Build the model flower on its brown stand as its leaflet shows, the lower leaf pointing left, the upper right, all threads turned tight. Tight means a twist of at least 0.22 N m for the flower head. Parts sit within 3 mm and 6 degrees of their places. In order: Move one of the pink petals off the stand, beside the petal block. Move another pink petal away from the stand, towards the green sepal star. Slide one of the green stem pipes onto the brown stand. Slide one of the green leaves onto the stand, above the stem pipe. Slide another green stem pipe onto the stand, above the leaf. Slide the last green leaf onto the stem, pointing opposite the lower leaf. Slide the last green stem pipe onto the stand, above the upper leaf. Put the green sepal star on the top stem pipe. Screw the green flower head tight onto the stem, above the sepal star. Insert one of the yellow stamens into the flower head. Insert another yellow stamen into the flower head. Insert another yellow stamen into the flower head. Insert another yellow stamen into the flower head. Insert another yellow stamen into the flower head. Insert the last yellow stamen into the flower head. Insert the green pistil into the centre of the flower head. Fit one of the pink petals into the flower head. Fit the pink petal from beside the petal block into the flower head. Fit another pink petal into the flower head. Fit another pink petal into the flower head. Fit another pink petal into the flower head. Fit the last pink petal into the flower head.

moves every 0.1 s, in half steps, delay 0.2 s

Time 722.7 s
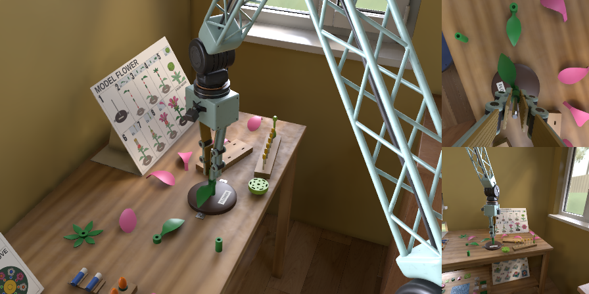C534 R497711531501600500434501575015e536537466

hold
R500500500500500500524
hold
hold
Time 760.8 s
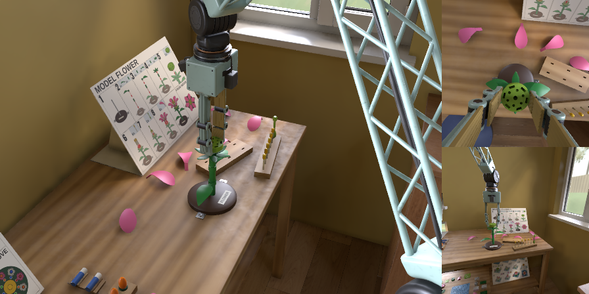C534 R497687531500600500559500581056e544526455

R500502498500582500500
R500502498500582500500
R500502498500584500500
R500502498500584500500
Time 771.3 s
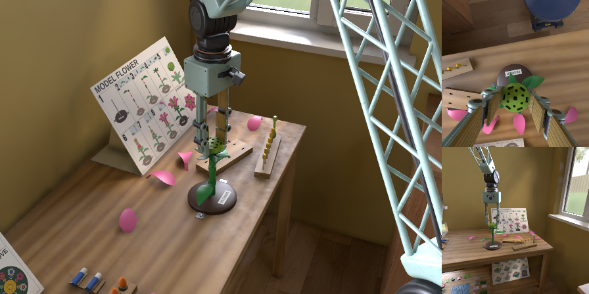C534 R497688531500600500430500428068e543526455

R498498500500478500500
R500500500500446500500
R500500500500422500500
R500500500500416500500
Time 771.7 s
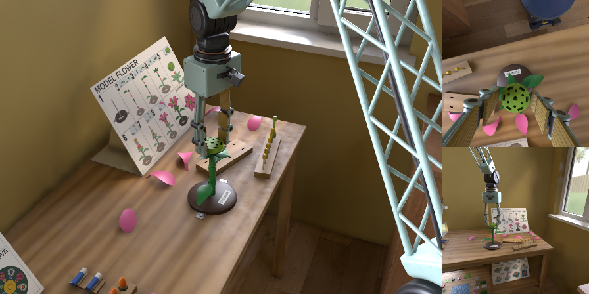C534 R497688531500600500437500422068e543526455

R500500500500416500500
R500500500500416500500
R500500500500416500500
R500500500500416500500
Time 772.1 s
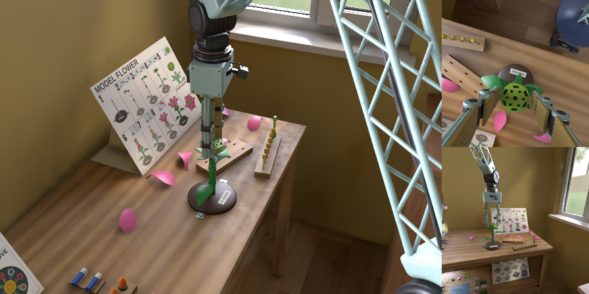C534 R497688531500600500492500400068e543526455

R500500500500416500500
R500500500500418500500
R500500500500418500500
R500500500500416500500
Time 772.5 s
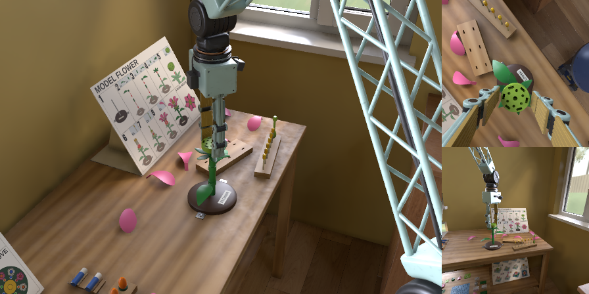C534 R497688531500600500550500414068e543526455

R500500500500416500500
R500500500500416500500
R500500500500416500500
R500500500498418500500
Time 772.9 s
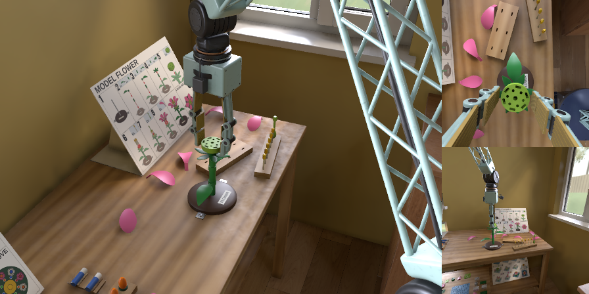C534 R497688531500600500591500458068e543526455

R500500500500418500500
R500500502500416500500
R500500500500416500500
R500500500500416500500
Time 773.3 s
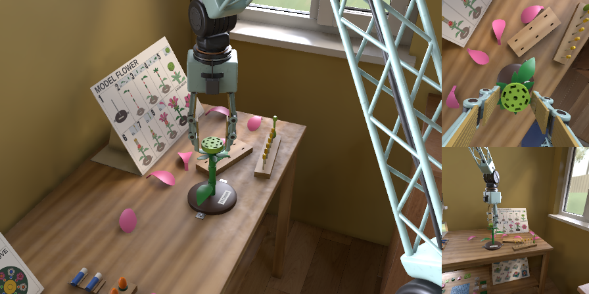C534 R497688531500600500599500516068e543526455

R500500500500418500500
R500500500500418500500
R500500500500416500500
R500500500500416500500
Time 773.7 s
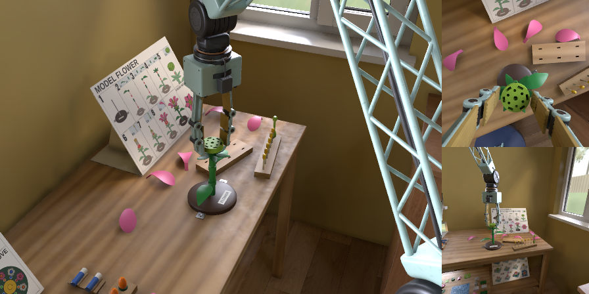C534 R497688531500600500572500570068e543526455

R500500500500416500500
R500500500500416500500
R500500500500416500500
R500500500500418500500
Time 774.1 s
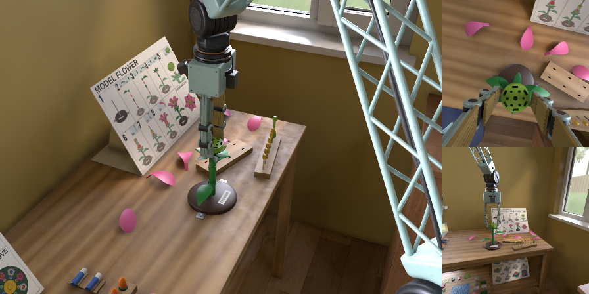C534 R497688531500600500519500598068e543526455

R500500500500418500500
R500500500500416500500
R500500500500416500500
R500500500500416500500
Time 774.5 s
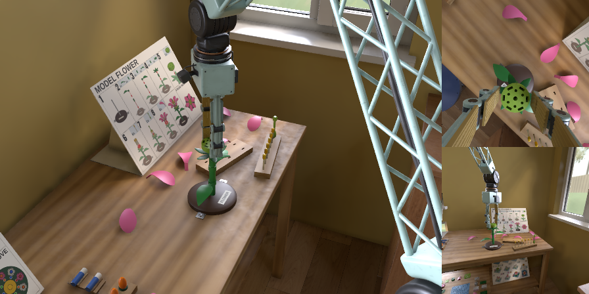C534 R497688531500600500460500592068e543526455

R500500500500416500500
R500500500500420500500
R500500502500444500500
hold
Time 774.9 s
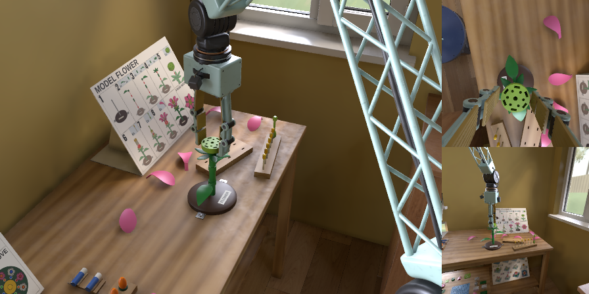C534 R497688531500600500415500552068e543526455

R500500500500496500500
hold
R500500500500500500487
hold
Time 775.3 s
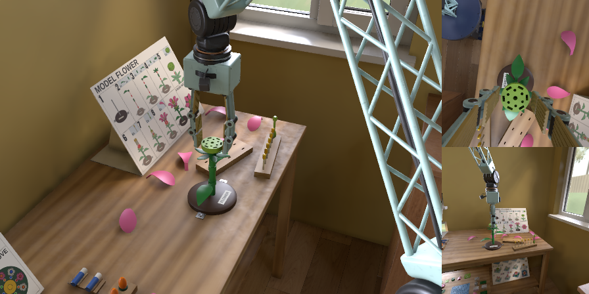C534 R497688531500600500407500536068e543526455

hold
hold
R500500500500504500500
R500500500500528500500
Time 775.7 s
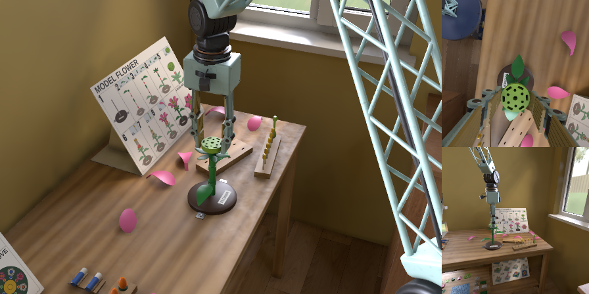C534 R497688531500600500407500536057e543526455

R500500500500560500500
R500500500500580500500
R500500500500584500500
R500500500500584500500
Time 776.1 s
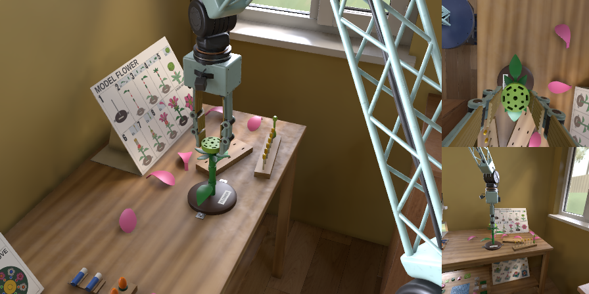C534 R497688531500600500420500560057e543526455

R500500500500584500500
R500500500500584500500
R498500500500584500500
R498500500500584500500
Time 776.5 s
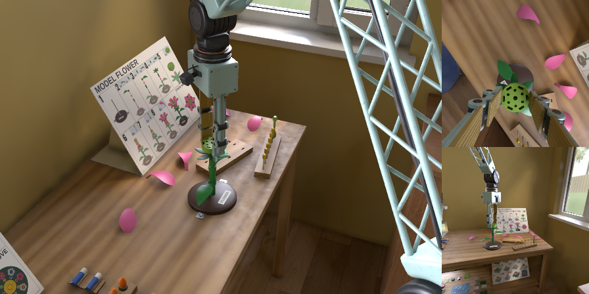C534 R497688531500600500469500595057e543526455

R500500500500584500500
R500500500500582500500
R500500500500582500500
R498500500500584500500
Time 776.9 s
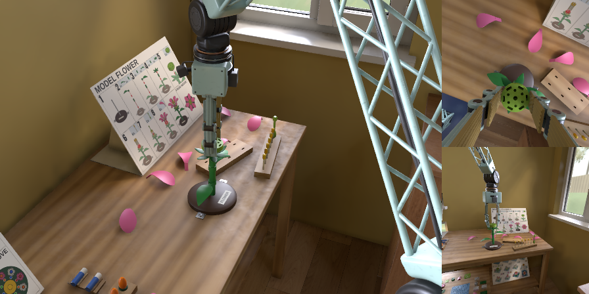C534 R497688531500600500529500596057e543526455

R500500500500584500500
R500500500500584500500
R500500500500584500500
R500500500500584500500
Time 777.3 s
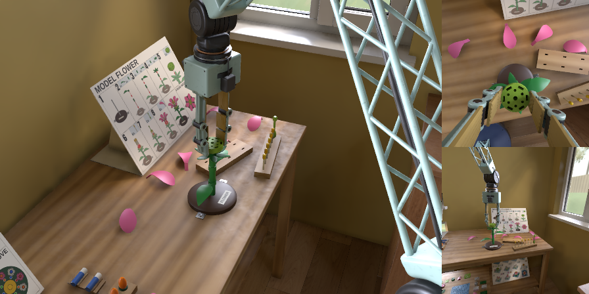C534 R497688531500600500578500562057e544526455

R500500500500584500500
R500500500500582500500
R500500500500582500500
R500500500500584500500
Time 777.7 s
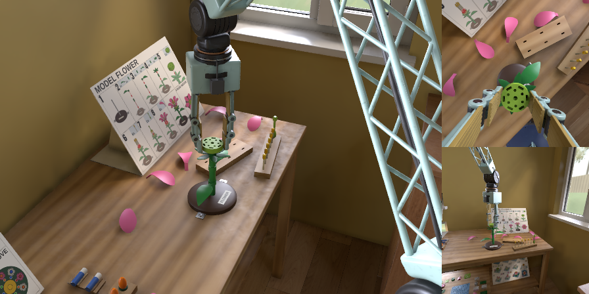C534 R497688531500600500600500507057e544526455

R500500500500584500500
R500500500500584500500
R500500500500584500500
R500500500500584500500
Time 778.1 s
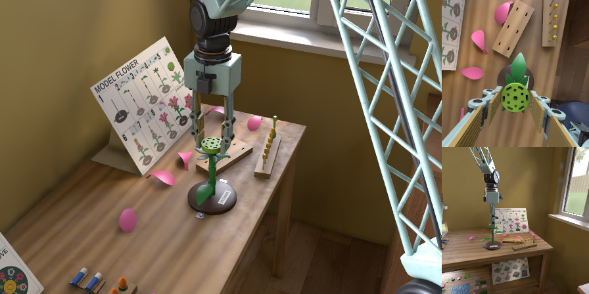C534 R497688531500600500586500449057e544526455

R500500500500584500500
R500500500500584500500
R500500500500584500500
R500500500500582500500
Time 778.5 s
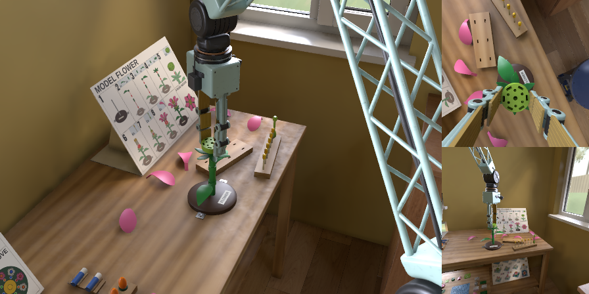C534 R497688531500600500541500409057e544526455

R500500500500582500500
R500500500500584500500
R500500500500584500500
R500500500500584500500
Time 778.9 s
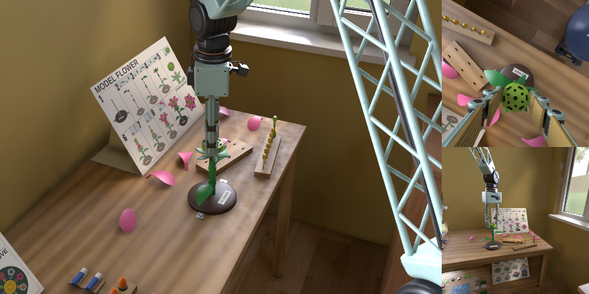C534 R497688531500600500482500402057e543526455

R500500500500578500511
R500500500500550500500
hold
R500500500500502500500
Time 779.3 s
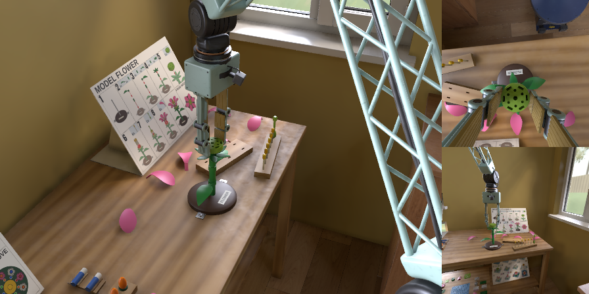C534 R497688531500600500432500427063e543526455

R500500500500494500500
R500500500500466500500
R500500500500434500500
R500500500500418500500
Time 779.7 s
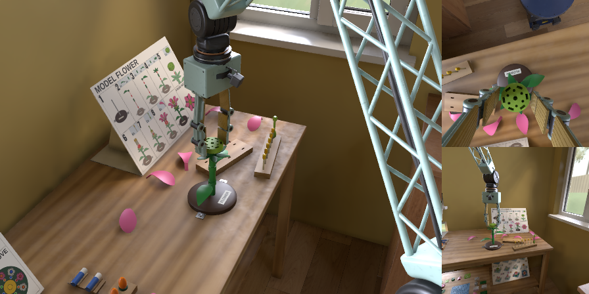C534 R497688531500600500432500427068e543526455

R500500500500414500500
R500500500500416500500
R500500500500416500500
R500500500500416500500
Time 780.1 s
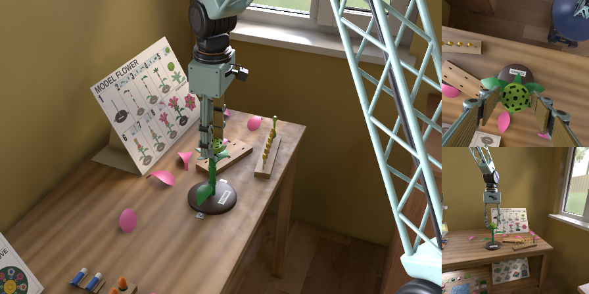C534 R497688531500600500484500401068e543526455

R500500500500416500500
R500500500498416500500
R500500500498416500500
R500502500500416500500
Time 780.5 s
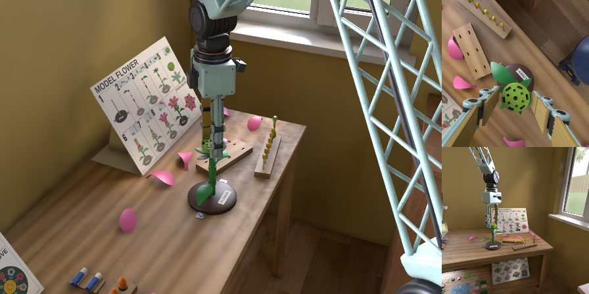C534 R497688531500600500543500410068e543526455

R500500500500416500500
R500500500500416500500
R500500502500416500500
R500500500500416500500
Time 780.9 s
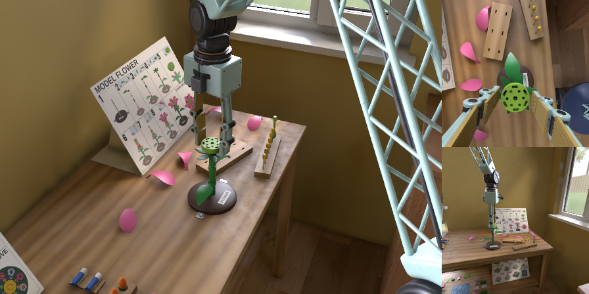C534 R497688531500600500587500451068e543526455

R500500500500416500500
R500500500500416500500
R500500500500416500500
R500500500500416500500
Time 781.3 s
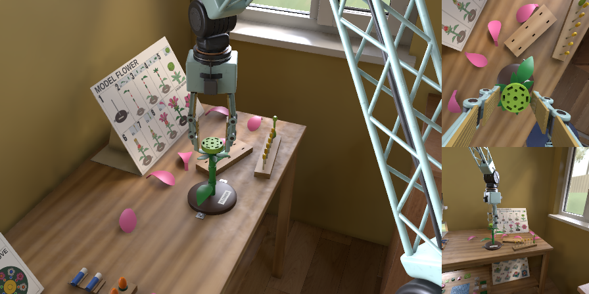C534 R497688531500600500600500509068e543526455

R500500500500418500500
R500500500500416500500
R500500500500416500500
R500500500500416500500
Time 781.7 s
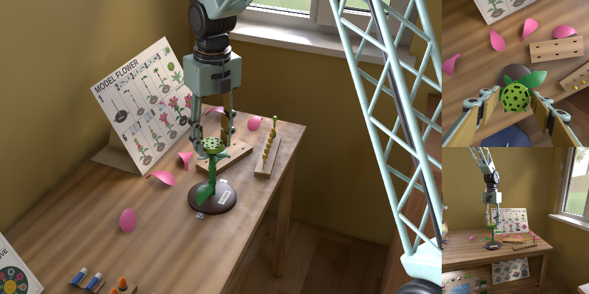C534 R497688531500600500577500564068e543526455

R500500500500416500500
R500500500500416500500
R500500500500416500500
R500500500500416500500
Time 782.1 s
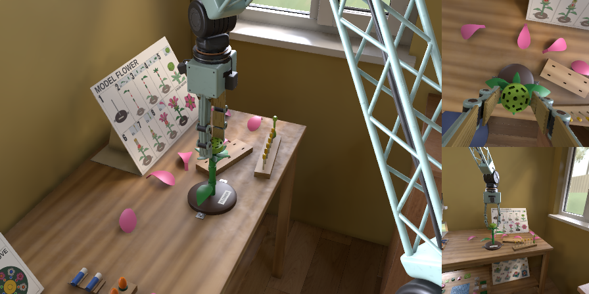C534 R497688531500600500526500597068e543526455

R500500500500416500500
R500500500500416500500
R500500500500416500500
R500500500500416500500
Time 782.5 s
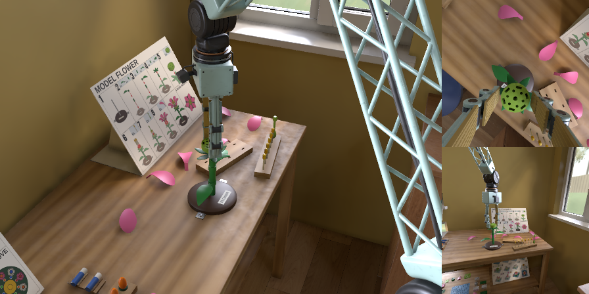C534 R497688531500600500466500594068e543526455

R500500500500416500500
R500500500500418500500
R500500500500426500500
R500500500500456500500
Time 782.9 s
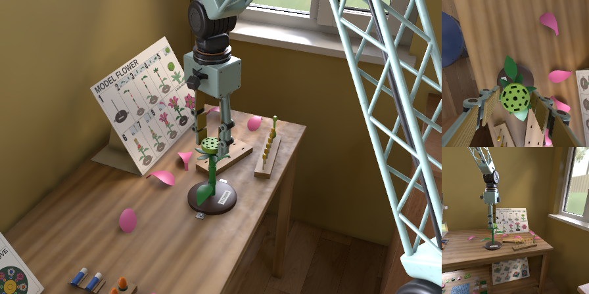C534 R497688531500600500418500557068e543526455

hold
hold
R500500500500502500487
hold
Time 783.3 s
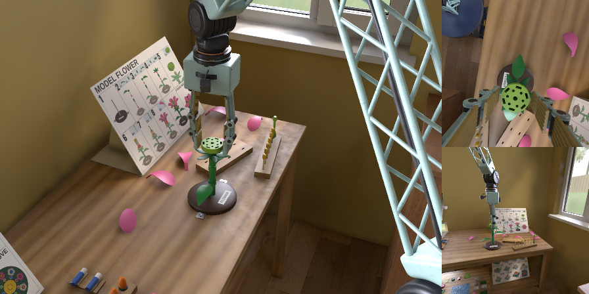C534 R497688531500600500406500533068e543526455

hold
hold
hold
R500500500500524500500
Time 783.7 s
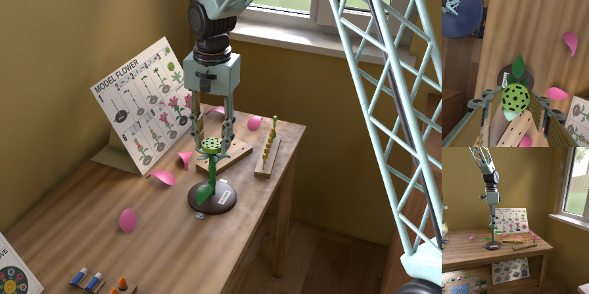C534 R497688531500600500406500534057e543526455

R500500500500558500500
R500500500500580500500
R500500500500584500500
R500500500500584500500
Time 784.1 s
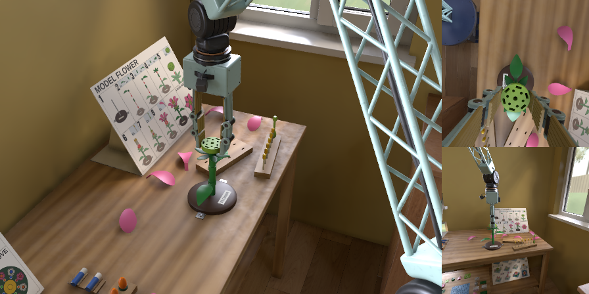C534 R497688531500600500418500557057e543526455

R500500500500584500500
R500500500500584500500
R500500500500584500500
R500500500500584500500
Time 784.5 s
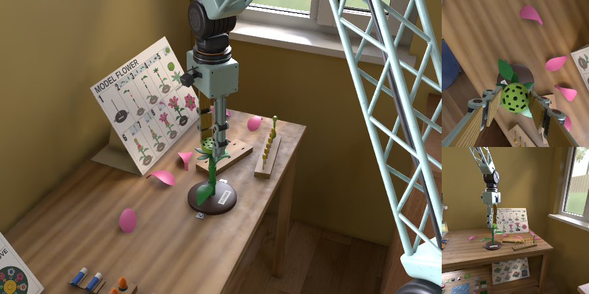C534 R497688531500600500465500594057e543526455

R500500500500586500500
R500500500500584500500
R500500500502584500500
R500500500502584500500
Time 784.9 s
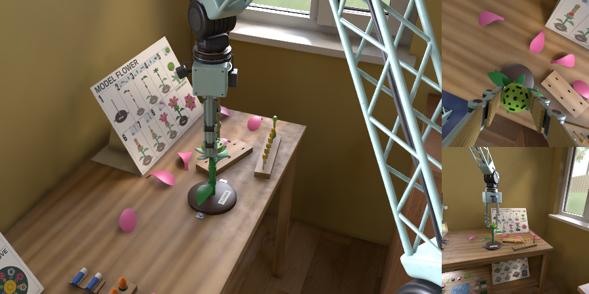C534 R497688531500600500525500597057e543526455

R500500500500584500500
R500500500500584500500
R500500500500584500500
R500500500500584500500
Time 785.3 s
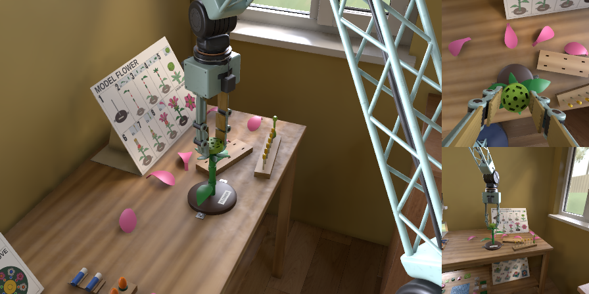C534 R497688531500600500576500565057e543526455

R500500500500584500500
R500500500500584500500
R500500500500584500500
R500500500500584500500
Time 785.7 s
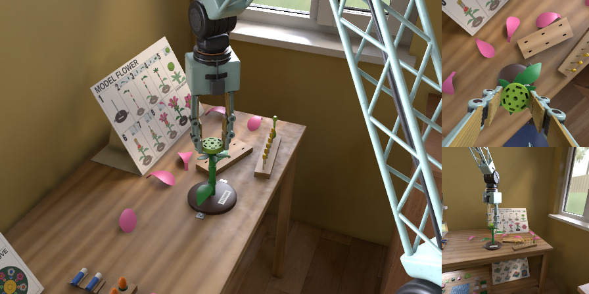C534 R497688531500600500600500510057e543526455

R500500500500584500500
R500500500500584500500
R500500500500584500500
R500500500500584500500
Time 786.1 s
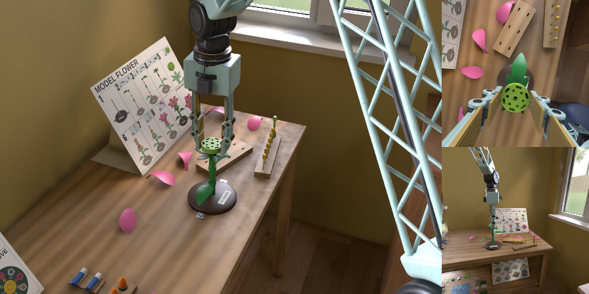C534 R497688531500600500591500458057e543526455

R500500500500584500500
R500500500500584500500
R500500500500584500500
R500500500500584500500
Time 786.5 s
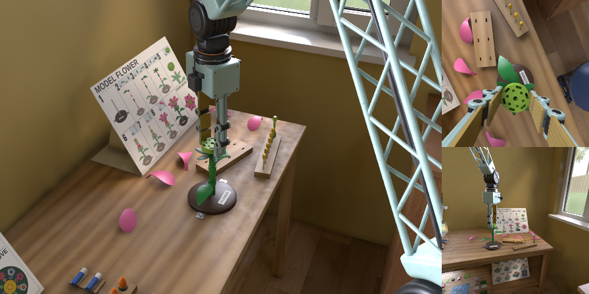C534 R497688531500600500544500410057e543526455

R500500500500584500500
R500500500500584500500
R500500500500584500500
R500500500500584500500
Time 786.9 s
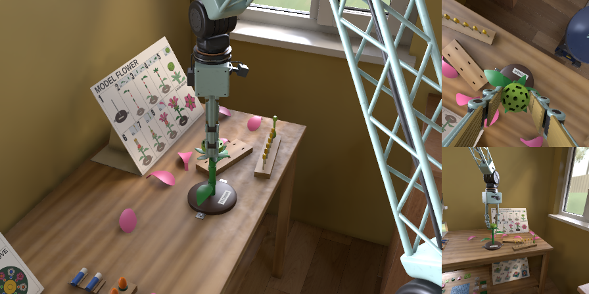C534 R497688531500600500484500401057e543526455

R500500500500582500511
R500500500500554500500
R500500500500522500500
hold
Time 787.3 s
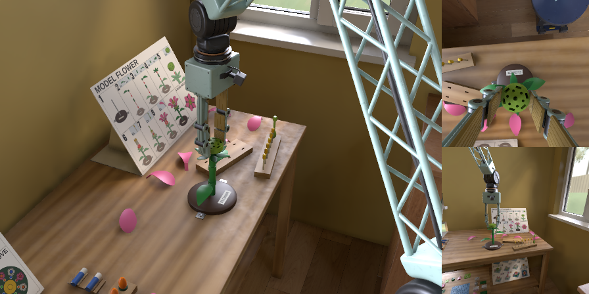C534 R497688531500600500432500427057e543526455

hold
hold
R500500500500496500500
R500500500500468500500
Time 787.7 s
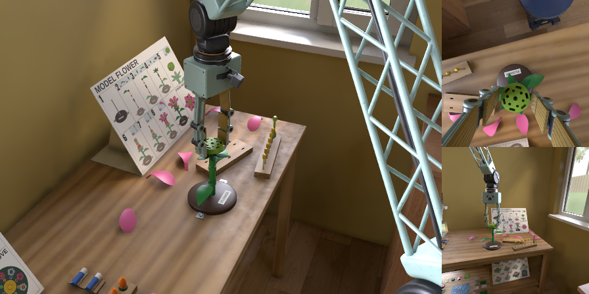C534 R497688531500600500429500429068e543526455

R500500500500436500500
R500500500500418500500
R500500500500416500500
R500500500500416500500
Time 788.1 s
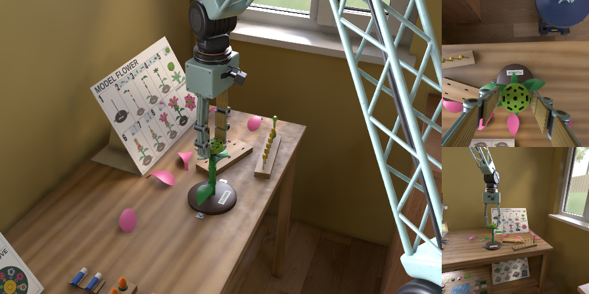C534 R497688531500600500460500408068e543526455

R500500500500414500500
R500500500500414500500
R500500500500416500500
R500500500500416500500
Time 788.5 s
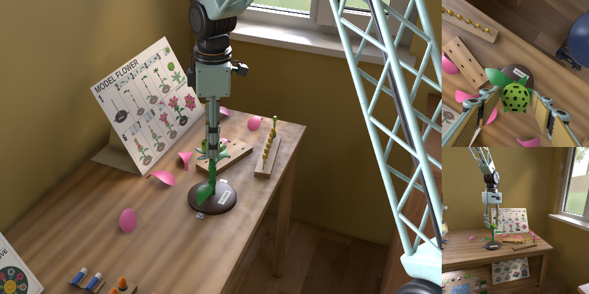C534 R497688531500600500521500402068e543526455

R500500500500416500500
R500500500500416500500
R500500500500416500500
R500500500500414500500
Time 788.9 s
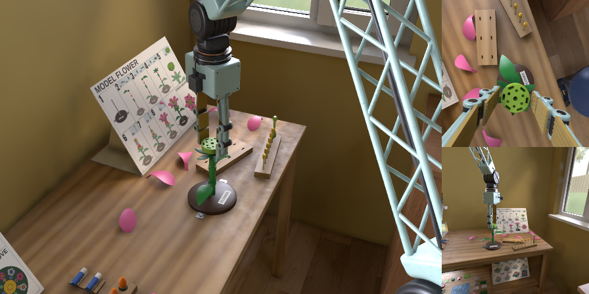C534 R497688531500600500573500432068e543526455

R500500500500414500500
R500500500500416500500
R500500500500416500500
R500500500500416500500
